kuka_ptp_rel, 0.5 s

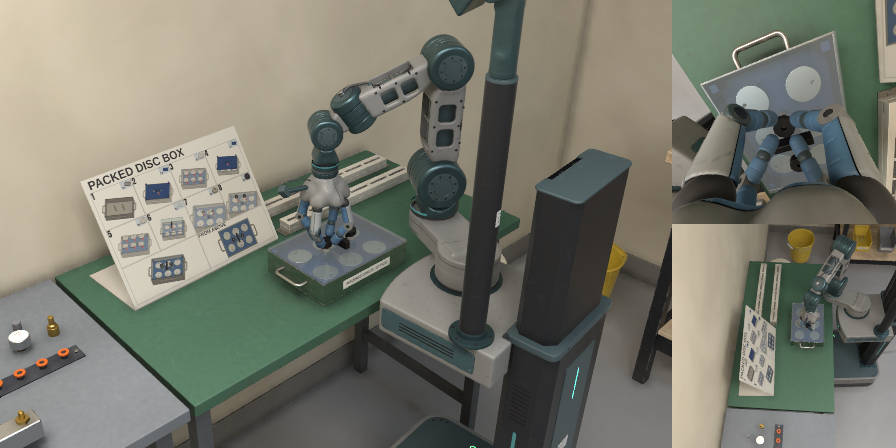R joints 27 -78 -8 134 0 55 121, 366 122 105, 0 0 -100, 35 -94 0, 30, tips 0 -25 158, 24 0 157, 0 25 157, -23 0 157. Torso joints 576. Base. Camera -650 1221 1022, 57 -64 -51, -74 -67 0

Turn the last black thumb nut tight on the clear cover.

PTP_REL {A1 1.45, A2 -1.44, A3 0.75, A4 -0.71, A5 -0.22, A6 -0.08, A7 -61.28}
GRIP(29.1)
SET_middle({middle_x 0.0, middle_y -1.3, middle_z -0.4})
